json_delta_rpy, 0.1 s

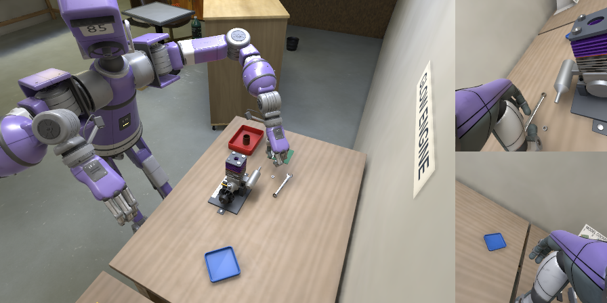R 428 -273 263, 0 0 -100, 100 -1 0, 69, tips 15 5 125, 21 89 125, 4 89 126, -12 89 122. L 557 251 74, -1 0 -100, -86 51 1, 9, tips 18 -30 107, 18 -65 108, 7 -43 74, -10 -40 66. Base. Camera 876 -425 796, -46 58 -68, 79 61 -1

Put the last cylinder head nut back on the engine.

{"left": {"position": {"x": 1.3, "y": 3.6, "z": -8.2}, "rotation": {"roll": -0.1, "pitch": 0.0, "yaw": 4.2}}}
